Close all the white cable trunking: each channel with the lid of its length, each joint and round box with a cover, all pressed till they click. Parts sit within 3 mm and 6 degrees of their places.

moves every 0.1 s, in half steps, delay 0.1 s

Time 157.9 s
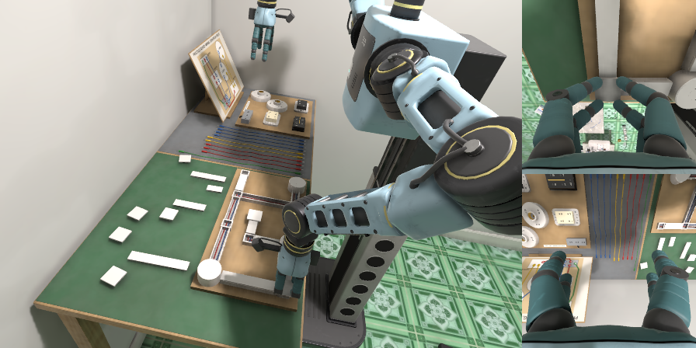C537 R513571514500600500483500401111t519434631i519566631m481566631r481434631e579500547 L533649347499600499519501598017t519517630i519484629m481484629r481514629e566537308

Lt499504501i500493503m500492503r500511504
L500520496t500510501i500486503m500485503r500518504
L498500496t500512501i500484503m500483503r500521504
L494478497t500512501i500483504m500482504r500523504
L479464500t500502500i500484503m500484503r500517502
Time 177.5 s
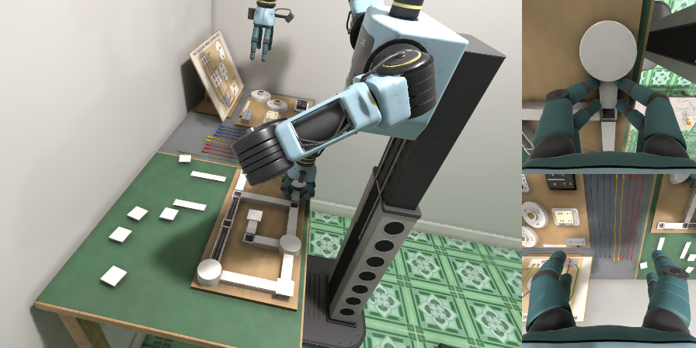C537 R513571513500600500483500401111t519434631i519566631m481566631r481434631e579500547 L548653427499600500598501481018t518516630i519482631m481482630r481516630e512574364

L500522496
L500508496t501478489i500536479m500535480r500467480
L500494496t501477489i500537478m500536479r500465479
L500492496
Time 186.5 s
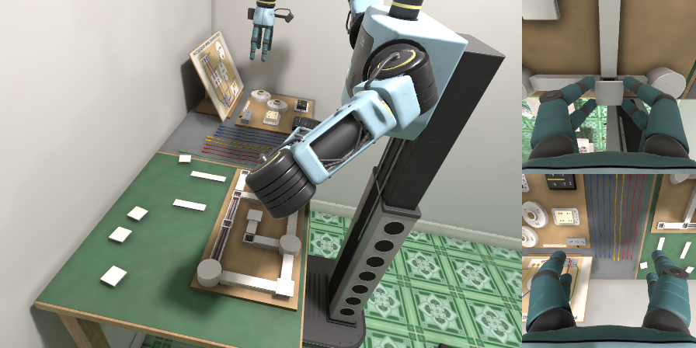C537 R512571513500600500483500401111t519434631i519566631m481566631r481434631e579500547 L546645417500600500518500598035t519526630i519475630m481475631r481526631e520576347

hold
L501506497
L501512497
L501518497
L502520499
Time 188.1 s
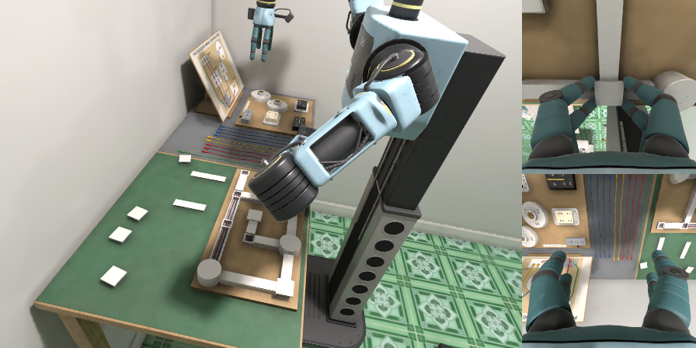C537 R512571513500600500483500401111t519434631i519566631m481566631r481434631e579500547 L546651417500600500518500598036t519526630i519474630m481474630r481526630e521578347

L502486499t500503500i500497500m500497500r500503500
L502472499t500499500i500501500m500501500r500499500
L504472498t500494500i500508499m500508499r500492499
L502482499t500491498i500514497m500514497r500486497
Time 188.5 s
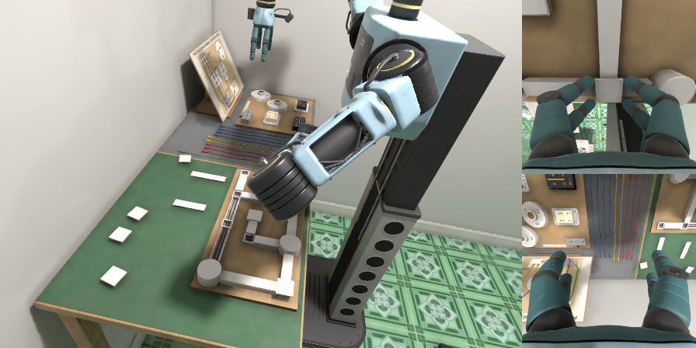C537 R512571513500600500483500401111t519434631i519566631m481566631r481434631e579500547 L546648417500600500518500598039t519528630i519472630m481472630r481528630e521578347

L502494499t500497501i500504501m500503501r500497501
Lt500498501i500502501m500502501r500499501
L502504499t500498502i500500502m500500502r500500502
Lt500499500i500502500m500502500r500499500
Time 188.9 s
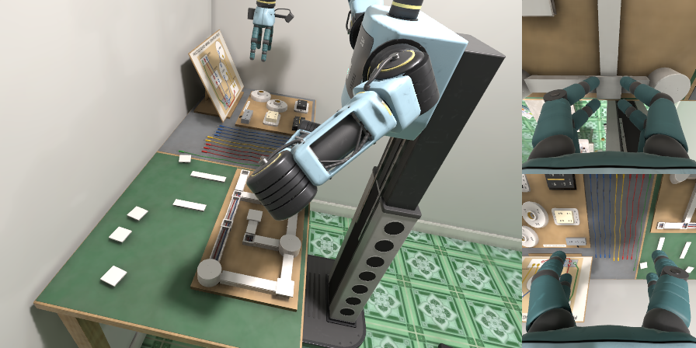C537 R512571513500600500483500401111t519434631i519566631m481566631r481434631e579500547 L546647417500600500518500598026t519522631i519480630m481479630r481521630e520577347

L502504499t500495498i500509498m500508498r500492498
L502504499t499498500i500502500m500502500r500498500
L502512499t500495499i500506499m500506499r500494499
L501518497t500500501i500499500m500500501r500500501
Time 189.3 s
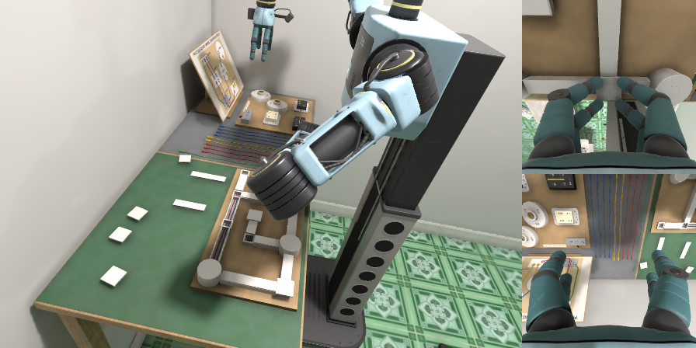C537 R512571513500600500483500401111t519434631i519566631m481566631r481434631e579500547 L546648417500600500518500598017t519518630i519484630m481484630r481517630e520577347

L501522497t500502501i500496501m500497501r500503501
L501528497i500495501m500496501
Li500494502m500495502
Lt500504502m500495502r500505502
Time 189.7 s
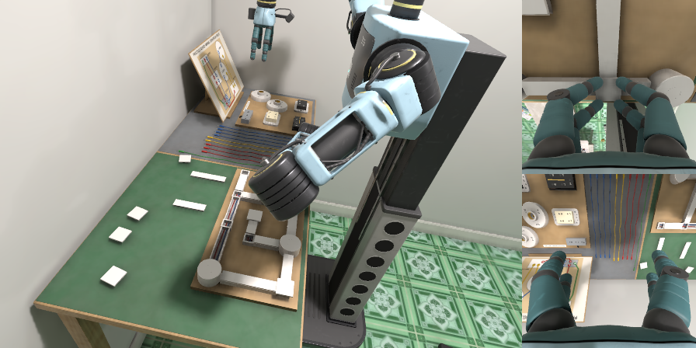C537 R513571513500600500483500401111t519434631i519566631m481566631r481434631e579500547 L546649417499600501518500598016t519516630i519484630m481484629r481515629e521577347

Li500494502m500494502r500506502
Lt500505503i500493503m500494503r500507503
Lt500506503m500493503r500508503
L500522496499500498500t500513502i500486503m500487503r500516503
L500502496t500515502i500484502m500485503r500518502
L495478496t500517502i500482502m500483503r500519502
L479464495t500504500i500482502m500483503r500512501
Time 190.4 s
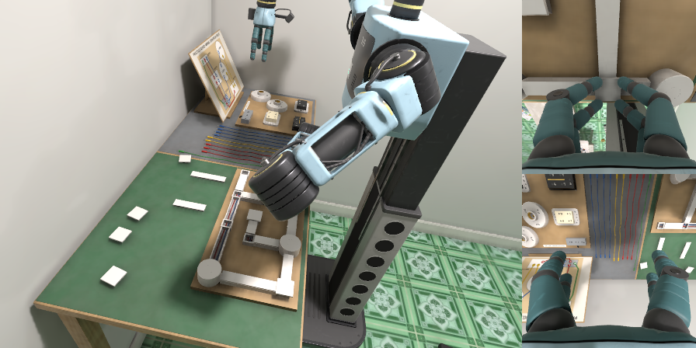C537 R513571513500600500483500401111t519434631i519566631m481566631r481434631e579500547 L546649418500600500518500598026t519524631i519482630m481482630r481520631e521578347

L459458495t500497499i500497500m500497500r500499500
L434470495t500495499i500505499m500505499r500494499
L409482497i500507499
L391492496t500498500i500506500m500505499
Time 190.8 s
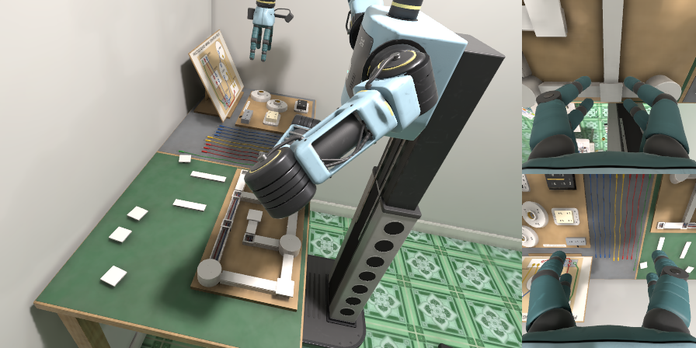C537 R512571513500600500483500401111t519434631i519566631m481566631r481434631e579500547 L540643417500600500518500598042t519527631i519469632m481470632r481529632e519573345

L381498495i500503500r500498500
L378500494
L378500494501498502500
L378498494e482474510
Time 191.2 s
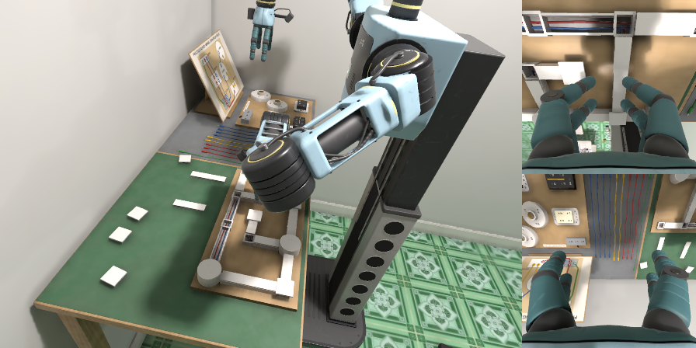C537 R512571513500600500483500401111t519434631i519566631m481566631r481434631e579500547 L519642416501600500518500598035t519525631i519474631m481474631r481525631e517567342

L378498494
L376498495
L377498497
L379498496
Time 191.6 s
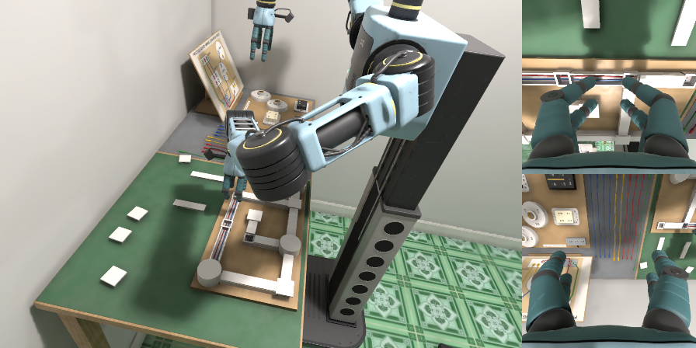C537 R512571513500600500483500401111t519434631i519566631m481566631r481434631e579500547 L497642415501600500518500598034t519525631i519474631m481474631r481525631e514563344

L383500494
L394504494
L411510496
L437518498499498503500
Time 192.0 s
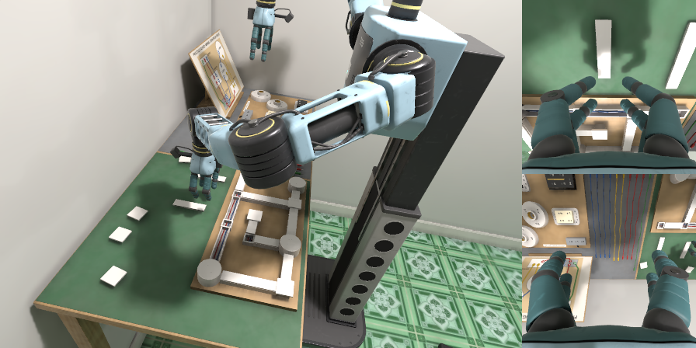C537 R512571513500600500483500401111t519434631i519566631m481566631r481434631e579500547 L476642414501600500518500598034t519525631i519474631m481474631r481525631e511563350

L458524498
L481520499
L495512498
hold
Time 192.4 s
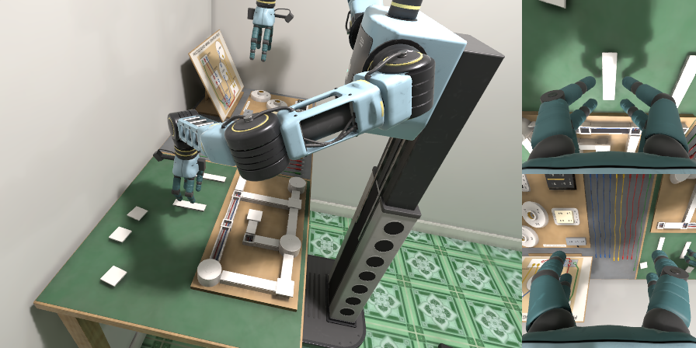C537 R512571513500600500483500401111t519434631i519566631m481566631r481434631e579500547 L467646414501600500517500599034t519525631i519474631m481474631r481525631e509564356

hold
hold
L502522499
L502544499502502499500
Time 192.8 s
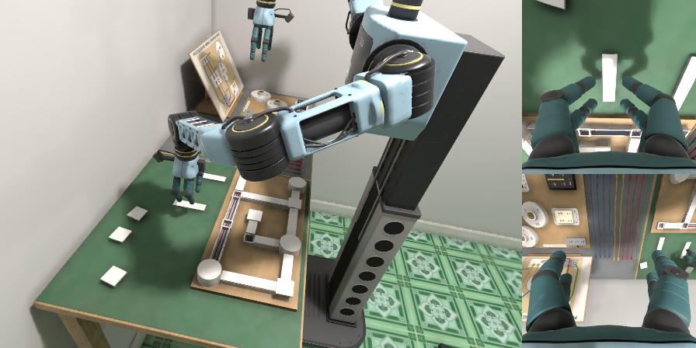C537 R512571513500600500483500401111t519434631i519566631m481566631r481434631e579500547 L467647414500600500517500599034t519525631i519474631m481474631r481525631e509565356

L504554498
L504546498
L504534498
L502524499
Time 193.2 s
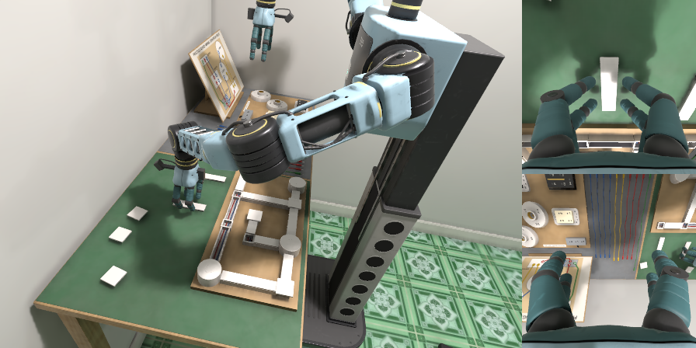C537 R512571513500600500483500401111t519434631i519566631m481566631r481434631e579500547 L467654414501600500518500598034t519525631i519474631m481474631r481525631e510568359

L502514499
hold
hold
Lt500495500i500506500m500505500r500495500
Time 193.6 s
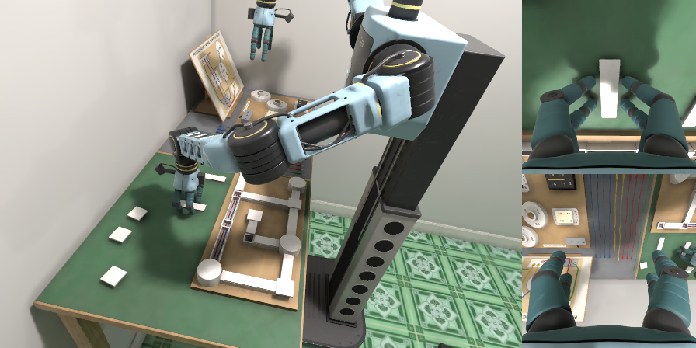C537 R512571513500600500483500401111t519434631i519566631m481566631r481434631e579500547 L467657414500600500518500598034t519525631i519475631m481475631r481525631e510570360

L502504499500500500500i500510500
Lt500495500i500505500m500505500r500495500
Lt500495500i500505500m500505500r500495500
Lt500495500i500505500m500505500r500495500
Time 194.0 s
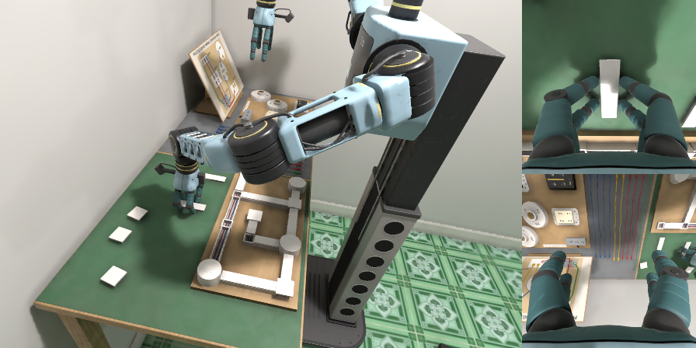C537 R512571513500600500483500401111t519434631i519566631m481566631r481434631e579500547 L466657414500600500518500598025t519521631i519479631m481478631r481521631e510570360

L504504498m500505500
L504504498t500495498i500509497m500509497r500492497
Lt500486494i500523490m500522490r500479490
L504502500t500480490i500532483m500532483r500469483
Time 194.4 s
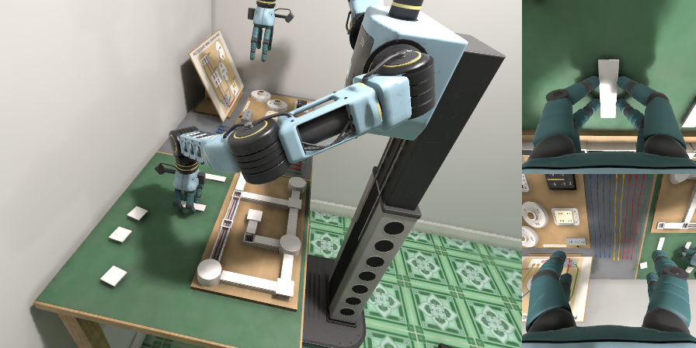C537 R512571513500600500483500401111t519434631i519566631m481566631r481434631e579500547 L466657414500600500518500598021t519518631i519481631m481481631r481518631e510570360

L504488500t500482492i500529486m500529486r500472486
L504470500i500529486
L504444498500492500500t500482492i500530485m500530485r500472485
L506428499500484500500i500530484
